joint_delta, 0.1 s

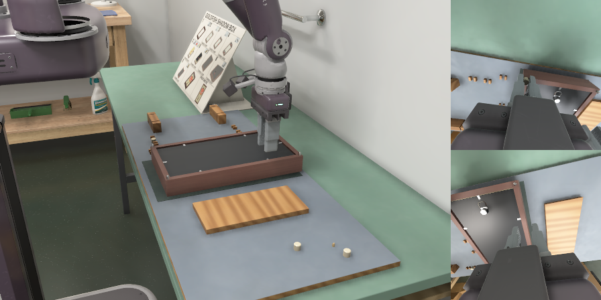R joints -4 50 34 77 0 19 4, 467 -161 108, 0 0 -100, 0 -100 0, 27. L joints -20 80 11 48 0 40 20, 554 13 74, 2 -1 -100, 0 -100 1, 12. Torso joints 828. Base. Camera 83 -976 524, 30 85 -44, 94 -33 0

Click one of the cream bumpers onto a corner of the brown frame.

R567495512512500481433497 L500510498492500499500488 B500500500
